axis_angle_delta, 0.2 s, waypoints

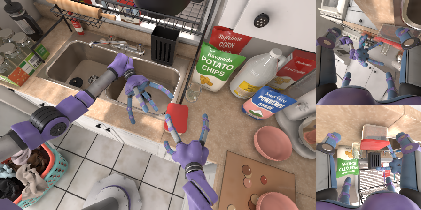R 597 -287 1058, 77 37 -52, 2 79 61, 195, tips 0 -110 179, 110 0 179, 0 109 179, -110 0 179. L 633 -106 1055, -49 -84 -24, 45 -1 -89, 195, tips 0 109 179, 110 0 179, 0 -110 179, -110 0 179. Camera 372 -249 1714, 40 17 -90, 43 -90 2

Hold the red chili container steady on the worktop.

right position: -0.3 1.7 0.0; rotation: -0.08 0.08 -0.99 4.4; gripper: 19.5; thumb: 0.0 0.0 0.0; index: 0.0 0.0 0.0; middle: 0.0 -0.1 0.0; ring: 0.0 0.0 0.0
left position: 3.5 0.7 0.2; rotation: -0.25 -0.93 0.26 13.6; thumb: 0.0 0.0 0.0; index: 0.0 0.0 0.0; middle: 0.0 0.0 0.0; ring: 0.0 0.0 0.0
